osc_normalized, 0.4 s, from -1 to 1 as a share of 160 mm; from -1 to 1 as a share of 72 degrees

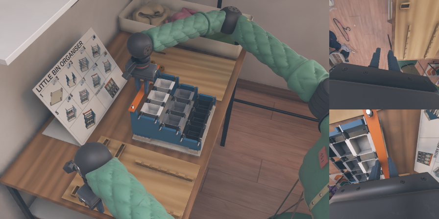R 752 -372 185, 0 -1 -100, 94 -34 0, 21. L 842 133 226, 0 1 -100, -62 -79 -1, 22. Camera 679 604 1105, -1 -69 -73, -100 2 0

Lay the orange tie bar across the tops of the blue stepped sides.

[-0.001, -0.005, -0.020, -0.001, 0.002, 0.001, 1.00, 0.000, -0.001, 0.000, 0.000, 0.000, 0.000, 0.61]
